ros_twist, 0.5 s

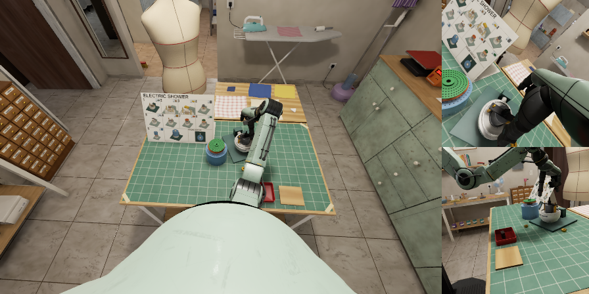R 732 -105 1054, -1 0 -100, 93 36 -1, 82, tips 19 -13 148, 20 124 149, 8 52 94, -13 49 80. Camera 103 3 1750, 58 3 -81, 5 -100 0

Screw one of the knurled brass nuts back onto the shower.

twist: {linear: {x: 0.017, y: -0.122, z: -0.002}, angular: {x: 0.00, y: 0.00, z: 0.00}}
gripper: {position: 0.064}
thumb: {thumb_x: 0.001, thumb_y: 0.025, thumb_z: 0.001}
index: {index_x: 0.000, index_y: -0.029, index_z: 0.003}
middle: {middle_x: 0.000, middle_y: 0.001, middle_z: -0.005}
ring: {ring_x: 0.000, ring_y: 0.000, ring_z: 0.000}
